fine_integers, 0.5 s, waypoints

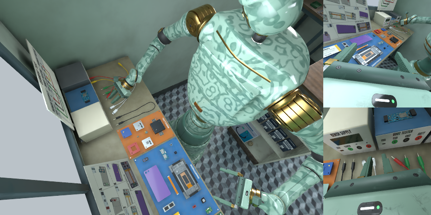R 474 -356 57, 83 2 -56, 2 -100 0, 27. L 264 330 176, 54 -79 -29, -82 -58 3, 110. Base. Camera 536 182 961, -29 -34 -90, -84 54 7
47394,-35583,5665,-27690,-380,-14675,2710,26353,32966,17622,19211,-9661,13937,11000,0,0,0

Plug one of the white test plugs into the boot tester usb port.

47669,-34065,4973,-27662,-378,-14678,2710,26342,32965,17613,19208,-9661,13938,11000,13,2,2
